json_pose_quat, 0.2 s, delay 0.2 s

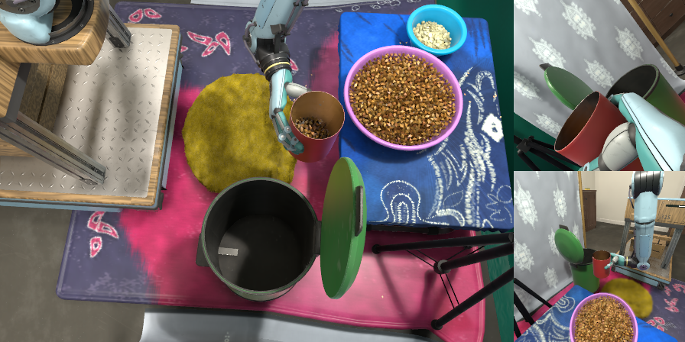R 756 -149 433, 84 -53 -12, -53 -85 1, 96, tips 14 -10 123, 20 108 122, 4 105 125, -13 106 121, -28 106 101. Camera 665 -536 1235, -3 33 -94, 100 6 -1
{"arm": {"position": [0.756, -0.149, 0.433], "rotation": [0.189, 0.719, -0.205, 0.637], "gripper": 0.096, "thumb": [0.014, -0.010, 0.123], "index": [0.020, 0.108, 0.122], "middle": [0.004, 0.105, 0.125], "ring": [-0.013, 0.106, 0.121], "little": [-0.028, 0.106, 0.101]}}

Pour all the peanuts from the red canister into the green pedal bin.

{"arm": {"position": [0.680, -0.220, 0.474], "rotation": [0.294, 0.758, -0.233, 0.534], "gripper": 0.087, "thumb": [0.013, 0.010, 0.126], "index": [0.020, 0.095, 0.126], "middle": [0.004, 0.091, 0.126], "ring": [-0.012, 0.097, 0.123], "little": [-0.028, 0.105, 0.101]}}
